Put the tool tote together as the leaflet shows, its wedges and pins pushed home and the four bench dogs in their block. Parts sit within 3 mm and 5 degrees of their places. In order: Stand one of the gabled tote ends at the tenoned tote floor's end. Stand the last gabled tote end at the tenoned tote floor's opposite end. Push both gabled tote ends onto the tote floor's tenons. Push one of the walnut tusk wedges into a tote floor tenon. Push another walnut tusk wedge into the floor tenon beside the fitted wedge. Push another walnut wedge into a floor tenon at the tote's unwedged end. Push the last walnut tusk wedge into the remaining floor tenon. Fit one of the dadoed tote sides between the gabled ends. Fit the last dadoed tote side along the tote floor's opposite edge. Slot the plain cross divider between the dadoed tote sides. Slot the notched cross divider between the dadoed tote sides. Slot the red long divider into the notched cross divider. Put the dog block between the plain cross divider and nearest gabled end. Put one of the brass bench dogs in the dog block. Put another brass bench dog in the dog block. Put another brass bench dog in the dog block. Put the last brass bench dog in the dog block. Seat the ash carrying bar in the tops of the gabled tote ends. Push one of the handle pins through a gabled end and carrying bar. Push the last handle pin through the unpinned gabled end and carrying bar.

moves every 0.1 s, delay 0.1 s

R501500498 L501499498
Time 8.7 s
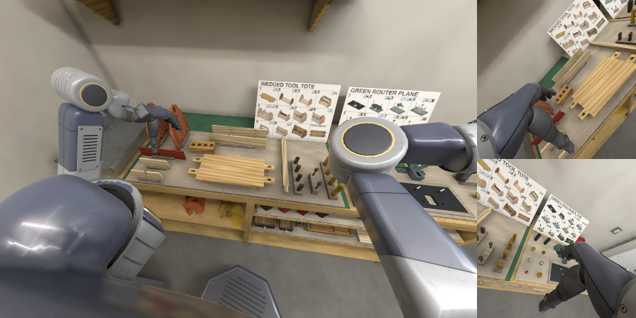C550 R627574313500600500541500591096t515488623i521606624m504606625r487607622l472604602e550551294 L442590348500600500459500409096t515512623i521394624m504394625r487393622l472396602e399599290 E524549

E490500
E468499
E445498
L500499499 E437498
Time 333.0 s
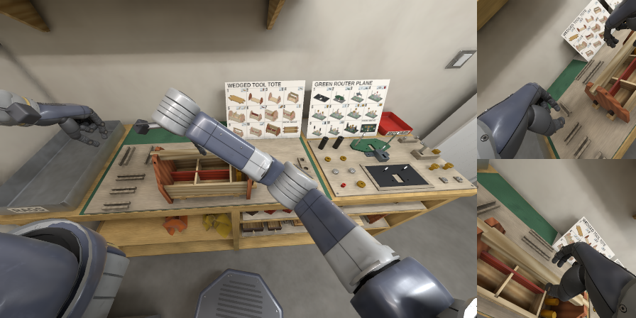C549 R473593346511599506491495599042t515518625i524575625m507575625r490541565l478539558e534586302 L400579336503600508472509404005t515468624i516438626m506457574r490459566l479461560e378578248 E509549

R549492502499493508500e544516501
R549492502499494508500
R546492501499494508500
R541492501499494507500
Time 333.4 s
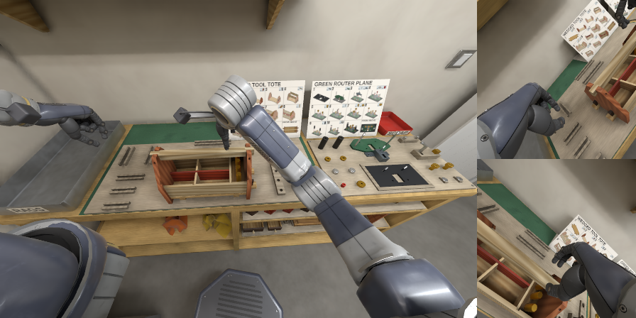C549 R492589347499600506482494598042t515518625i524575625m507575625r490540566l479539559e551593303 L400579336503600508472509404005t515468624i516438626m506457574r490459566l479461560e377578248 E509549

R532494501499496505500
R523496501500497504500
R512498500
R504499499
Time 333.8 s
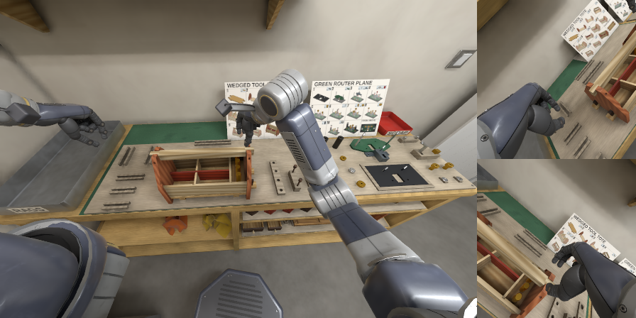C549 R506586348490599505476493597042t515518625i524575625m507575625r490540566l479539559e562598300 L399579336503600508472509404005t515468624i516438626m506457574r490459566l479461560e377578248 E509549

hold
hold
hold
hold
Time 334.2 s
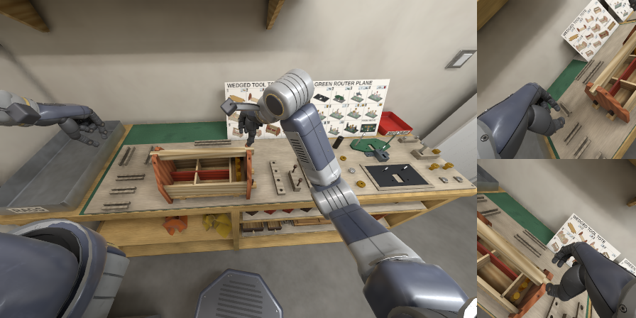C549 R506586348490599505476493597042t515518625i524575625m507575625r490540566l479539559e563598300 L399579336503600508472509404005t515468624i516438626m506457574r490459566l479461560e377578248 E509549

Rt500499500i499501500
Rt500493501i498509502m499491497
Rt500482501i495520501m498478480
Rt500475499i493523499m499471461
Rt501477497i494520496m501479456
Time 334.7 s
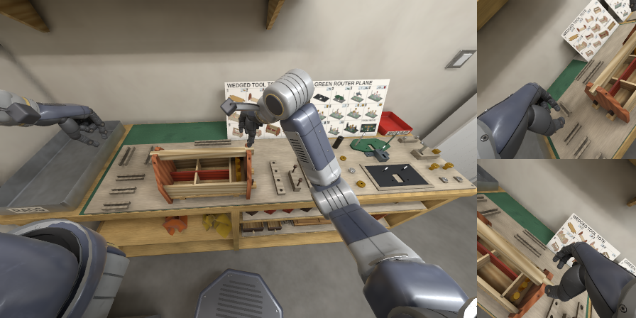C549 R506586348490599505476493597049t515511626i522585627m505564619r490540566l479539559e562598300 L399579336503600508472509404005t515468624i516438626m506457574r490459566l479461560e377578248 E509549

Ri496512497m501491474
Rm501497490
Rm500500495
hold
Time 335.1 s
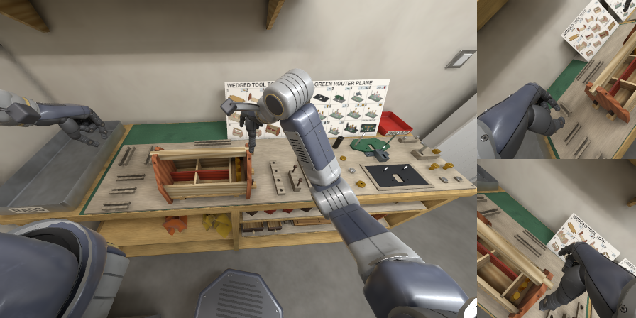C549 R506586348490599505476493597071t515489623i516606624m506543578r490540566l479539559e562598300 L399579336503600508472509404005t515468624i516438626m506457574r490459566l479461560e377578248 E509549

R502500498t500506502i500497501
R510501500500498498500t499517502i499489502
R520503502502496495500t499517501i499489501
R532506505504493492500t500512500i500487500
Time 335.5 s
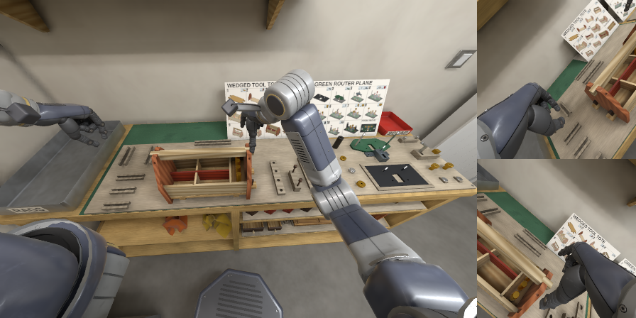C549 R508587349491599505475493596064t515494624i515602625m506544574r490540566l479539559e564598299 L399579336503600508472509404005t515468624i516438626m506457574r490459566l479461560e377578248 E509549

R542508507504491490500t500510500i500489500
R547509507504490488500t500514500i500487500e532505488
R547510507505489488500t500515500i500487500
R546514507505490489500t500511500i500488500
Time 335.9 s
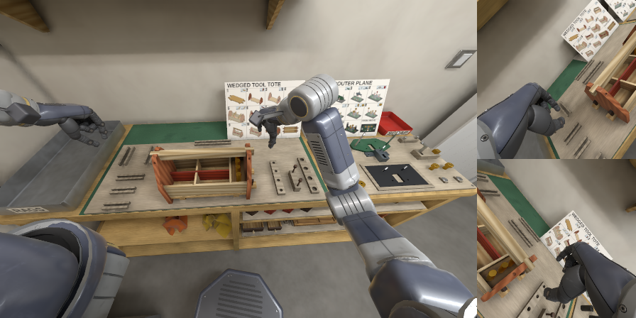C549 R525590352505599510462492592038t515511625i515585625m506544574r490540566l479539559e575600295 L399579336503600508472509404005t515468624i516438626m506457574r490459566l479461560e377578248 E509549

R545519506504491490500t500509500i500488500
R541526504503494493500t500500499i500497500
R537533502502496496500t500498500i500499500
R533538501t501500500i500498500
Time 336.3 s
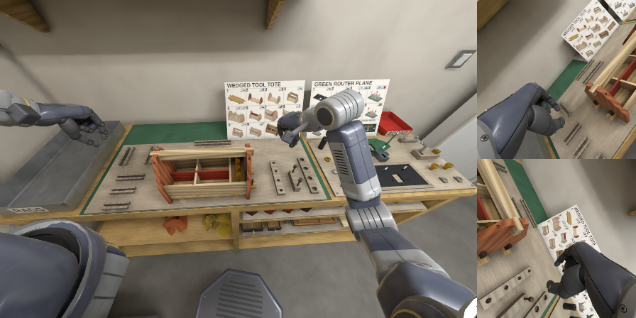C549 R545599356517597518449493586019t515523624i515572625m506544574r490540566l479539559e585607286 L399579336503600508472509404005t515468624i516438626m506457574r490459566l479461560e377578248 E509549

R530540501t501508499i501491499m500500499r500500498l500500499
R525541500t500504500i500496500m500500501r501500500l500500501
R521540499t500505499i500495499m501500500l500499500
R513533499t499499501i499501501m500500501r500500501l500500501e498514478
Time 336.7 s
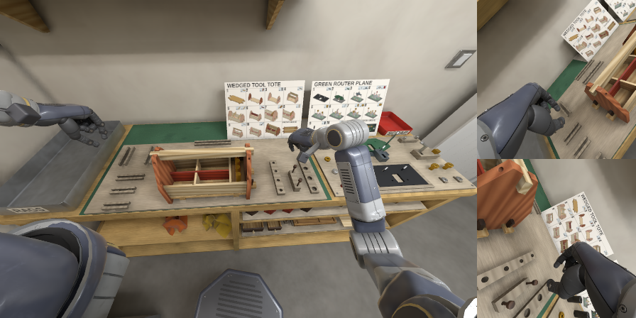C549 R557616357518596519447493585014t516526624i516567625m506543573r490540565l479539559e587618272 L399579336503600508472509404005t515468624i516438626m506457574r490459566l479461560e377578248 E509549

R505524498t500503499i500496499m500500499
R501513498t500498500i500502500m499500500
R501505498t500499500
Rm500500501
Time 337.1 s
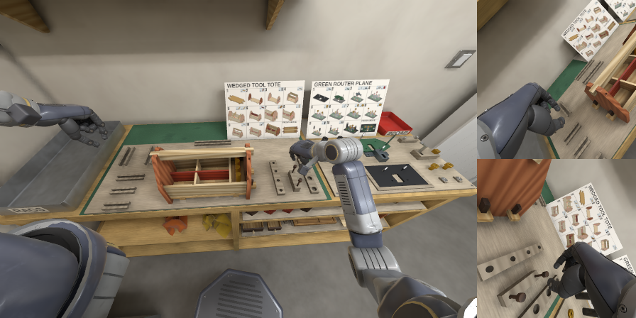C549 R561628356518596519447493585012t515528624i516566625m506543574r490540566l478539560e585623265 L399579336503600508472509404005t515468624i516438626m506457574r490459566l479461560e377578248 E509549

hold
hold
R500505499
R500513500
R500516500
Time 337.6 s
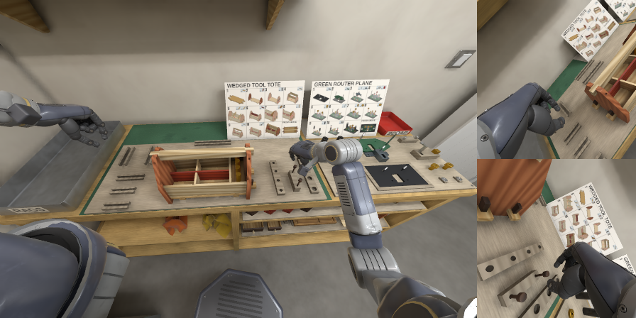C549 R561629356518596519447493585015t515526624i516569625m506543574r490540566l478539560e585623265 L399579336503600508472509404005t515468624i516438626m506457574r490459566l479461560e377578248 E509549

R500513499501500500500
R501508499
R501503499
hold
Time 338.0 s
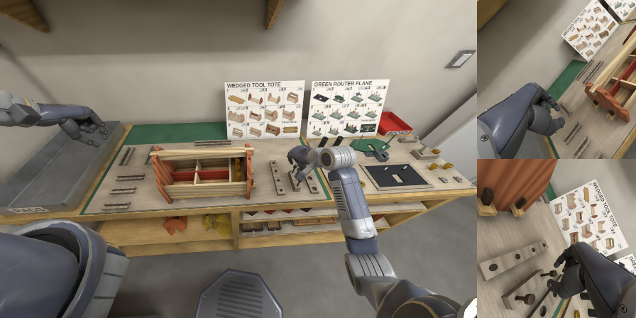C549 R561635357519596520447493585015t515526624i516569625m506543574r490540566l478539560e583626262 L399579336503600508472509404005t515468624i516438626m506457574r490459566l479461560e377578248 E509549

Rt500502500i499499500
Rt500505500i499497500
hold
Rt500504500i500496500
Rt500503500i501496500
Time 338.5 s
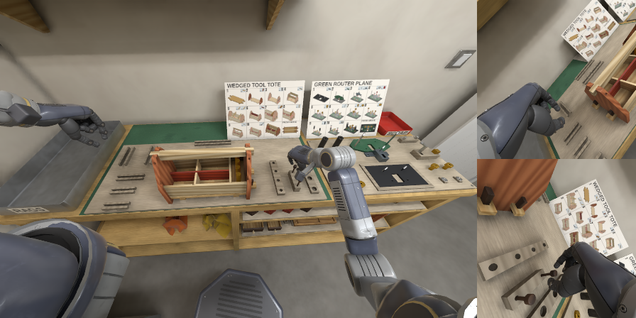C549 R561635357519596520447493585011t515529624i515567625m506543574r490540566l478539560e583626262 L399579336503600508472509404005t515468624i516438626m506457574r490459566l479461560e377578248 E509549

Rt500503500i501496500
Rt500503500i500496500
Rt500503500i500496500
Rt500503500i500496500
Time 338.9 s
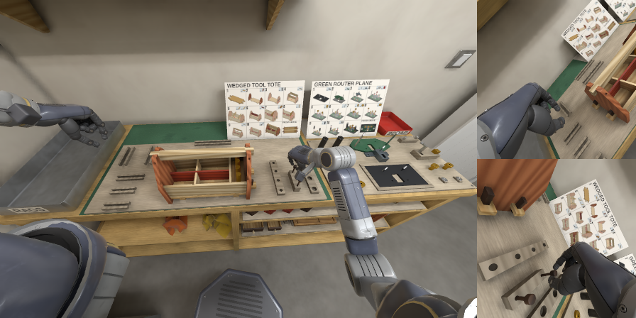C549 R561635357519596520447493585005t515533624i516562625m506543574r490540566l478539560e583626262 L399579336503600508472509404005t515468624i516438626m506457574r490459566l479461560e377578248 E509549

Rt500504500i501496500
Rt500502499i500498499
Rt501505498i501495498m500500497r500500497l501500498
Rt501505498i501494498
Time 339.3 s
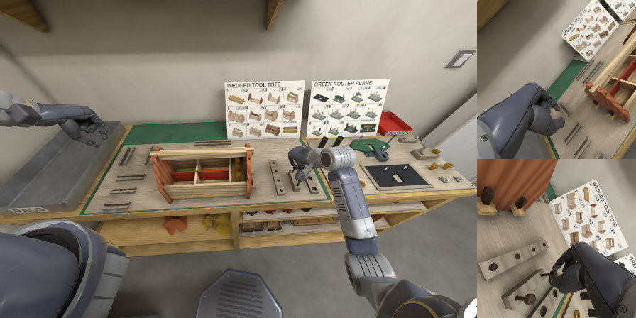C549 R561635357519596520447493585002t515534624i516560625m506543574r490540566l478539560e583626262 L399579336503600508472509404005t515468624i516438626m506457574r490459566l479461560e377578248 E509549

Rt501507498i501493498m500500497r500500497l501500497
Rm500500497r500500497
Rt500507498m500500497r500500497l500500498
Rm500500497r500500497l500500498
R501499499t501508498i501493498m500500497r500500497l500501498
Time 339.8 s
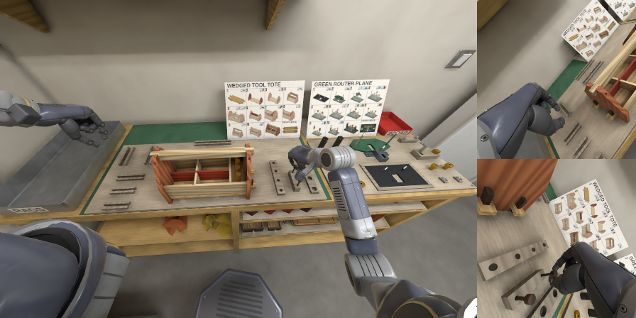C549 R561635357519596520447493585002t515535624i516559625m506544570r490540562l479539556e583626262 L399579336503600508472509404005t515468624i516438626m506457574r490459566l479461560e377578248 E509549

R501489499m500500497l501501498
R501476499t501509498i501492498m500500497r500501497l501501498
R500461499m500500497l500501498
R499452497m500500497l500500498
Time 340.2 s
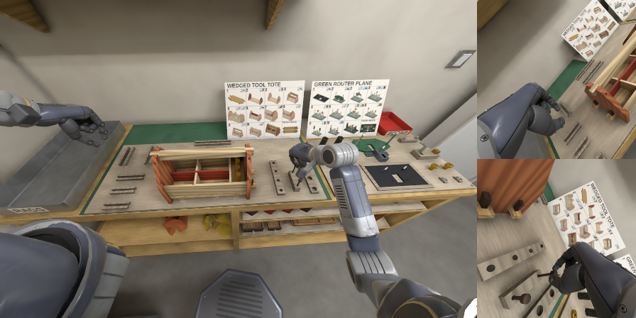C549 R561630357519596520447493585001t515535624i516559625m507544566r490540559l479540554e584624264 L399579336503600508472509404005t515468624i516438626m506457574r490459566l479461560e377578248 E509549

R492458488503497498500t501509497i501491497m500501498r500501499l500501498
R483471477506494495500m500501498
R475482467509492492500t501511496i502489496r500501499l500501499e498508490
R469488459512491491500t501512496i502488496r499501499e494514481
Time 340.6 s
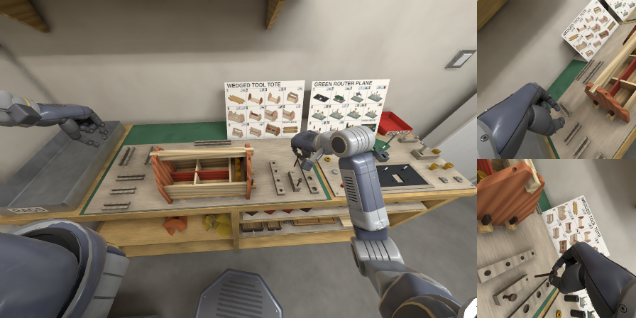C549 R557613352521594525443491582001t515536624i516559625m507545563r490541557l479542551e587619270 L399579336503600508472509404005t515468624i516438626m506457574r490459566l479461560e377578248 E509549

R467491456513490491500t501513495i502487495r499501499
R467492456512490491500r499501499
R466493457512489490500
R466494458512489490500
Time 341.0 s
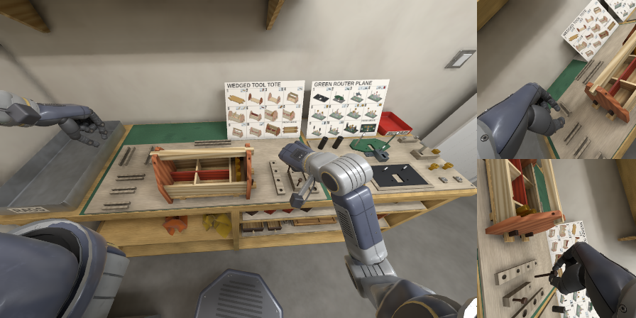C549 R543608335529584546431485570001t515536624i516558625m507545563r490542556l478542551e583626261 L399579336503600508472509404005t515468624i516438626m506457574r490459566l479461560e377578248 E509549

R465494463512490491500
R463495469512490491500
R460498477513489491500e486508486
R458500484513489491500e490505493
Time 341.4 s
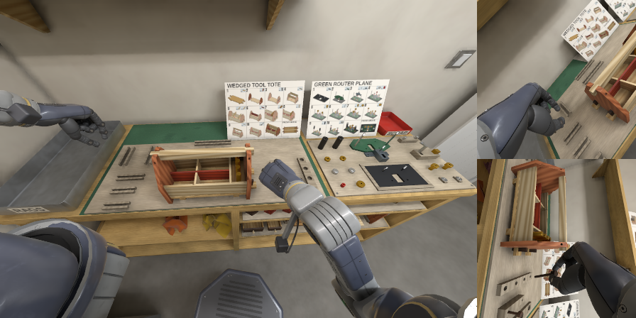C549 R527605320531569565418484555001t515536624i516558625m507545563r489543556l478542551e574632252 L399579336503600508472509404005t515468624i516438626m506457574r490459566l479461560e377578248 E509549

R457501489513490490500e492501502
R455502492513490490500e494498511
R455503494513489491500
R455502494513489491500
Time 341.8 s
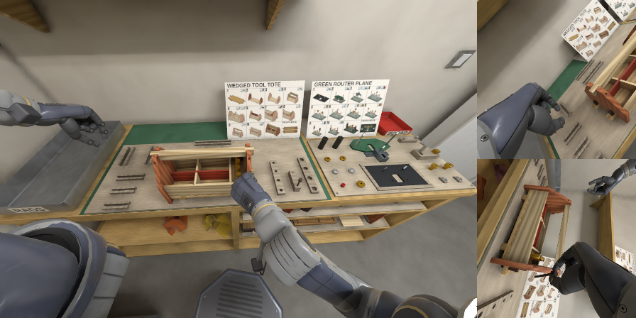C549 R507604315528550582409488539001t515536624i516558625m507545563r489543556l478542551e571633252 L399579336503600508472509404005t515468624i516438626m506457574r490459566l479461560e377578248 E509549

R455502494513489491500
R455502494513489491500
R456502494513490490500
R456502494513490490500e483489530
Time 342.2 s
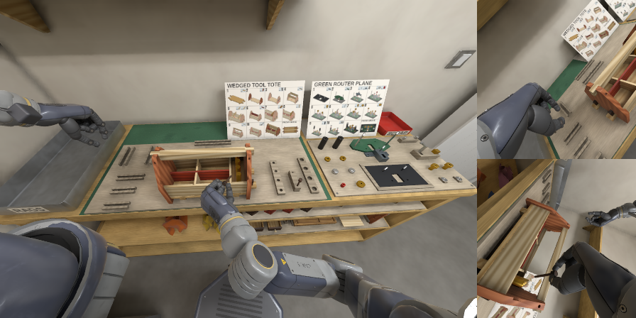C549 R487605313520529594402496522001t515535624i516558625m507545563r489543556l478542551e566631261 L399579336502600508472509404005t515468624i516438626m506457574r490459566l479461560e377578248 E509549

R455502494513489491500e482487529
R456501494513489491500e481487526
R457502494512489491500
R456502495512489491500t502514496
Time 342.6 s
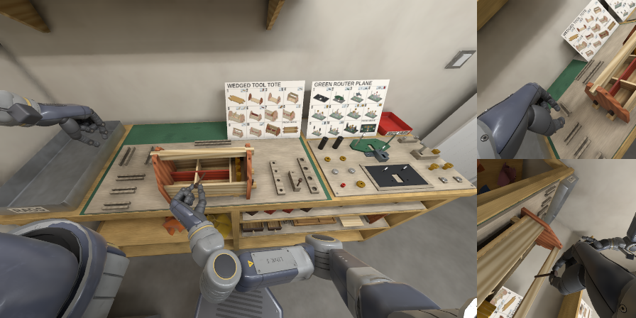C549 R466605311508508599401508507001t515535624i516558625m507545563r489543556l478542551e557626274 L400579336502600508472509404005t515468624i516438626m506457574r490459566l479461560e377578248 E509549

R456502495513489491500
R457502495513489490500
R458502496512489490500
R461501497511489491500
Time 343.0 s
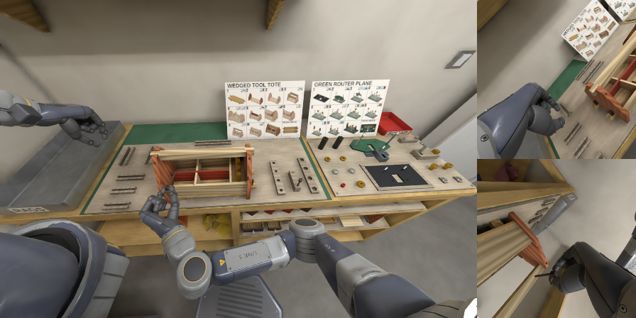C549 R446605309492488599403522494001t515536624i516558625m507545563r489543556l478542551e546620282 L400579336502600508472509404005t515468624i516438626m506457574r490459566l479461560e377578248 E509549

R473501503508492494500
R487501511504496497500e495489510
R497500510
hold
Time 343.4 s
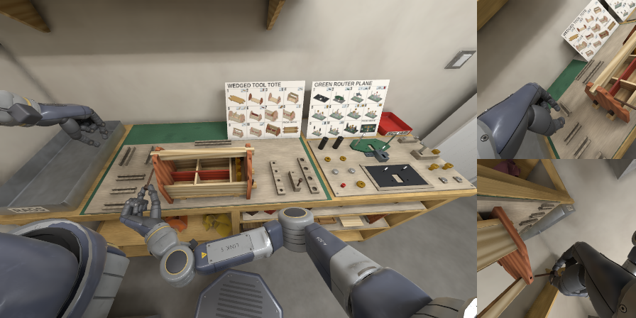C549 R433605311479478595406533487001t515536624i516558625m507545563r489543556l478542551e540614287 L400579336503600508472509404005t515468624i516438626m506457574r490459566l479461560e378578248 E509549

hold
hold
hold
hold
R501500503501501500500
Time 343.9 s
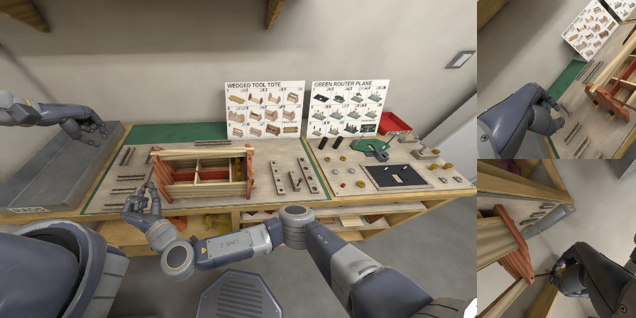C549 R432605312479478595406533487001t515536624i516558625m507545563r489543556l478542551e540613287 L400579336503600508472509404005t515468624i516438626m506457574r490459566l479461560e377578248 E509549

R501500506
R501499507501501500500
R501499507
R501499507
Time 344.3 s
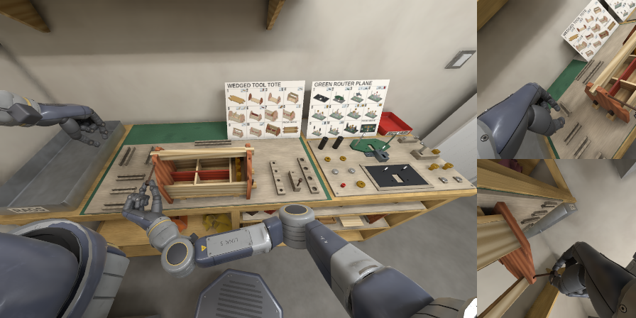C549 R432605314480477595406533489001t515536624i516558625m507545563r489543556l478542551e540613288 L400579336503600508472509404005t515468624i516438626m506457574r490459566l479461560e377578248 E509549

R501499507
R500499504
hold
hold
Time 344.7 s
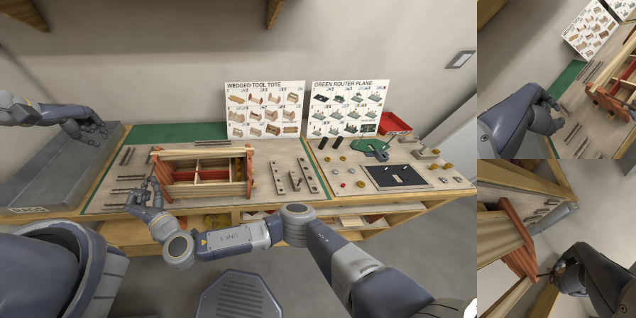C549 R432605318480477595406533489001t515536624i516558625m507545563r489543556l478542551e541612288 L400579336503600508472509404005t515468624i516438626m506457574r490459566l479461560e377578248 E509549

hold
hold
R501499506
R501499513
R500499517
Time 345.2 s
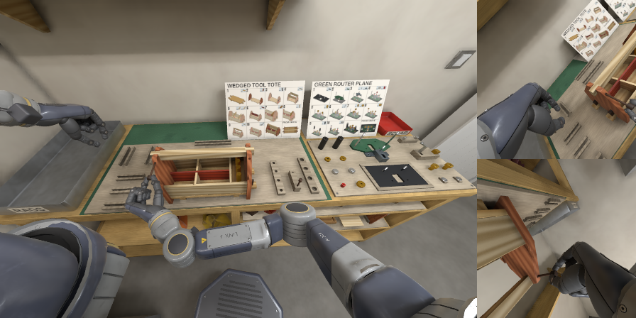C549 R432605320481477595406533489001t515536624i516558625m507545563r489543556l478542551e541612289 L400579336503600508472509404005t515468624i516438626m506457574r490459566l479461560e377578248 E509549

R500499518
R500499518
R500499517
R500499512
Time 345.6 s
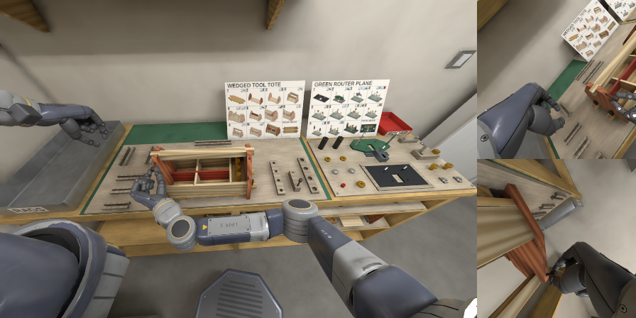C549 R432605328481477595406533489001t515536624i516558625m507545563r489543556l478542551e542610290 L400579336503600508472509404005t515468624i516438626m506457574r490459566l479461560e377578248 E509549

R500499507
R501499503
hold
hold
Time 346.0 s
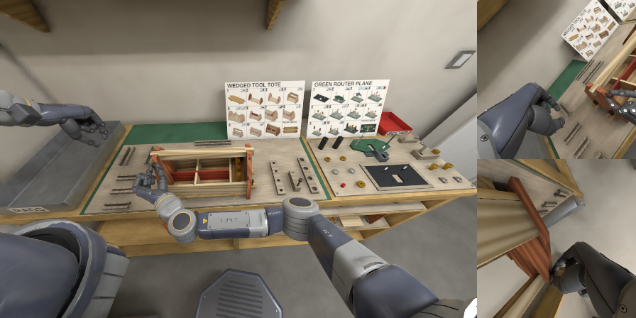C549 R431605331480477595406533489001t515536624i516558625m507545563r489543556l478542551e542609291 L400579336503600508472509404005t515468624i516438626m506457574r490459566l479461560e377578248 E509549

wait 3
R501500499t502510497i501491497
Rt501503499i501497499
Rt500499500i500501500
Rt500498500i500502500
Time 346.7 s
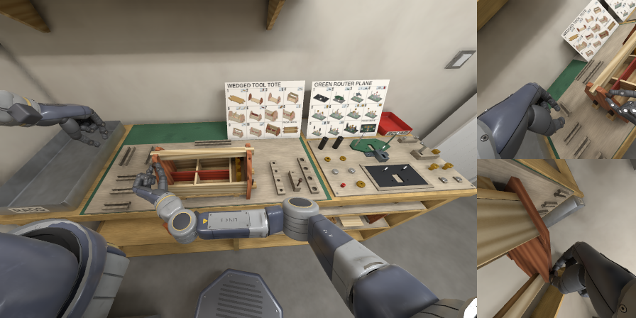C549 R431605331480477595406533489002t515535624i516559625m507545563r489543556l478542551e542609291 L400579336503600508472509404005t515468624i516438626m506457574r490459566l479461560e377578248 E509549

Rt500497500i499503500
Rt500496500i499504500
Rt500493500i499507500m500499505r500500503l500498504
Ri500505500m500499504r500499503l500499503
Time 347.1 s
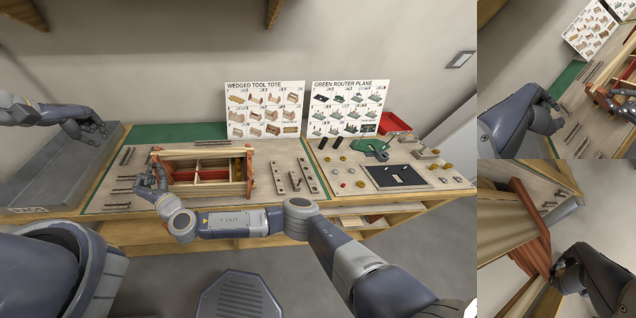C549 R431605331480477595406533489006t515532624i515562625m507545563r489543556l478542551e542609291 L400579336503600508472509404005t515468624i516438626m506457574r490459566l479461560e378578248 E509549

Rm500499508r500498507l501498506
Rm500500505r500499503l501500503
R501499496l500500503 L503499499
R502499487m500500502r500500502l500500502 L514499500
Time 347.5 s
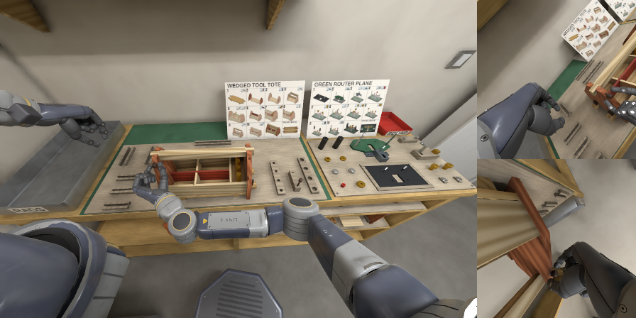C549 R431605331480477595406533489014t515527624i515567625m507543570r490541562l478540556e542609291 L400579336503600508472509404005t515468624i516438626m506457574r490459566l479461560e377578248 E509549

R505499477499500501500t500499500i500501500m499500502e500504497 L527499500
R517499477496502502500m499500502 L540499501
R530498484492505504500t500499500m500500502r500500502l501500501 L550499502
R541497490488506505500m500500502r500500502 L555499502e499489521
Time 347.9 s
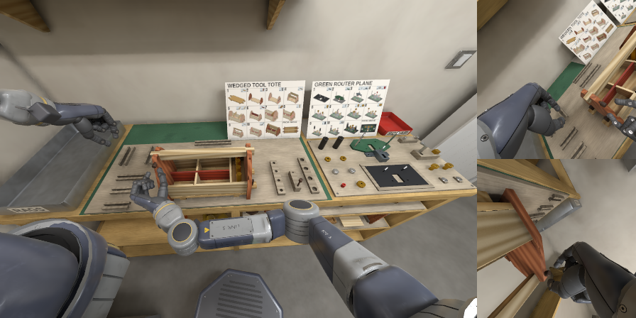C549 R435605324482479596406532489015t515526624i515568625m506543572r490541563l478540558e544612290 L410579337502600508472509404005t515468624i516438626m506457574r490459566l479461560e378577251 E509549

R549497494485507506500 L555499502
R552496496484508507500r500500501l500499501 L555499502
R552496497484509507500e530513483 L554499502e505481535
R553497497484509506500e529511482 L554499502e508478538
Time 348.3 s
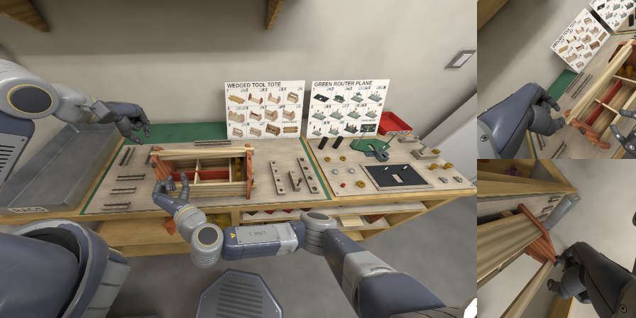C549 R454605321492499600403521492015t515526624i515569625m506543574r490541565l479540559e556619283 L434579339502600508472509404005t515468624i516438626m506457574r490459566l479461560e377571263 E509549

R553497496484508506500e528512479 L554499502e512477542
R553497496484508507500e527511477 L553499502e517477544
R553497497484509507500 L550499502e520479542
R553497498484509506500 L540499501e519482533
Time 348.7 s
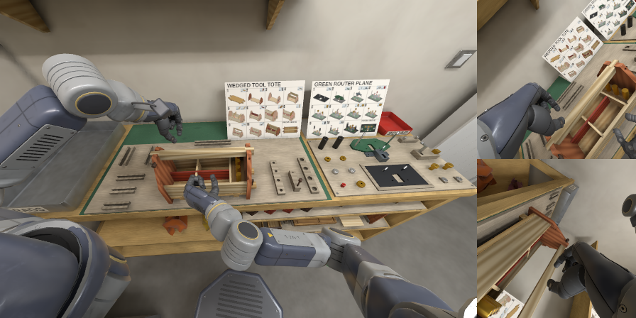C549 R478605320502523597401510500015t515526624i515569625m506543574r490541566l478539560e569624274 L457579340502600508472508404005t515468624i516438626m506457574r490459566l479461560e382561281 E509549

R553497498484508506500 L527499500
R553497497484508506500 L513499499
R553497497483509506500
R553498498483509506500
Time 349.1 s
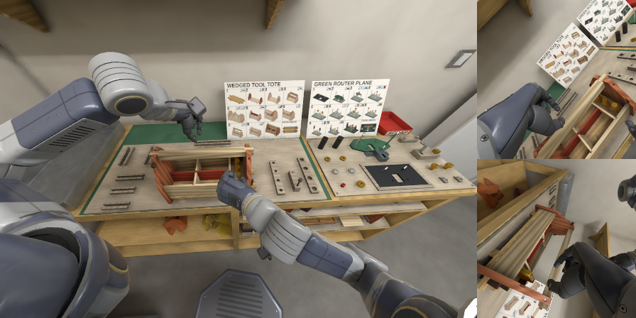C549 R500604318510546588401502510015t515526624i515569625m506543574r490541566l478539560e579626263 L469579341502600508472509404005t515468624i516438626m506457574r490459566l479461560e388555291 E509549

R553498500484508506500
R551501504484508507500 L501499499
R549505508484508507500
R546509515484509507500
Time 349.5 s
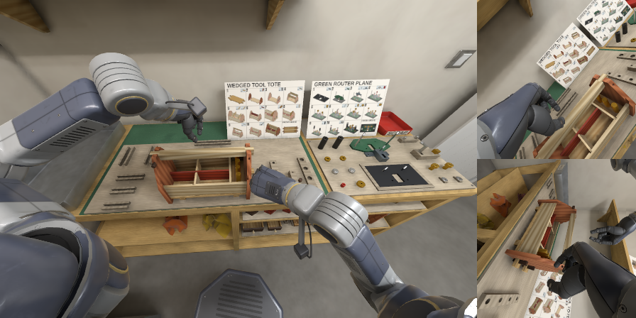C549 R523605318514567573403496522015t515526624i515569625m506543574r490541566l478539560e587626255 L469579341503600508472509404005t515468624i516438626m506457574r490459566l479461560e388555292 E509549

R542512520484509507500
R540515524484509507500 L500500499
R539517526485509507500
R539517526485508507500
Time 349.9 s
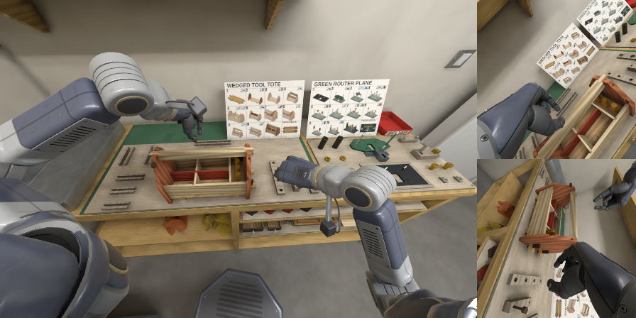C549 R542611326514584553407493536015t515526624i515569625m506543574r490541566l478539560e592624252 L469579341503600508472509404005t515468624i516438626m506457574r490459566l479461560e388555292 E509549

R538517525485508507500e514488508
R534519523487508506500
R529520518490507505500
R516521509494504503500
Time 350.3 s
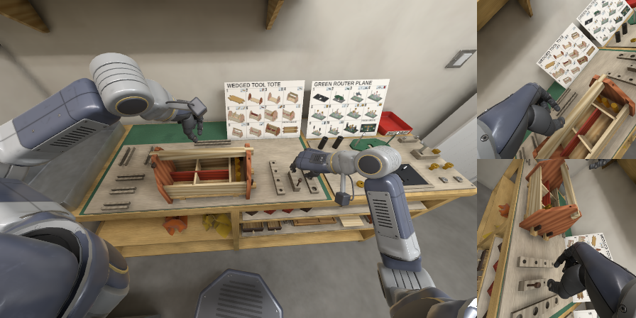C549 R558619337509595531413493548015t515526624i515569625m506543574r490541566l478539560e597620255 L469579341502600508472509404005t515468624i516438626m506457574r490459566l479461560e388555292 E509549

R505520502
R500513499
hold
hold
